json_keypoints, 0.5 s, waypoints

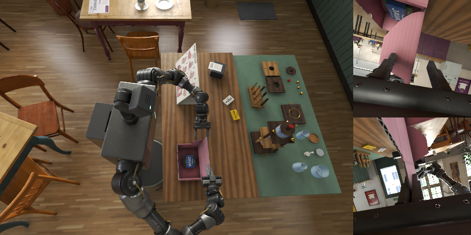R 471 -98 1060, -16 93 -34, -99 -16 3, 2. L 432 94 973, 12 -90 -41, 99 15 -3, 66. Base. Camera 249 -296 2249, -1 38 -92, 99 12 4
{"right": {"points": [490.7, -209.0, 1100.4, 482.5, -96.1, 1059.2, 460.4, -99.7, 1059.9]}, "left": {"points": [417.4, 202.7, 1022.6, 475.1, 100.9, 972.0, 389.6, 87.8, 974.8]}, "base": [0.0, 0.0, 0.000]}

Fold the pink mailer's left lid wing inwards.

{"right": {"points": [489.9, -207.7, 1100.2, 481.6, -94.9, 1059.0, 461.6, -97.9, 1059.6]}, "left": {"points": [429.7, 161.3, 1022.9, 466.0, 56.2, 972.9, 423.4, 49.6, 974.3]}}
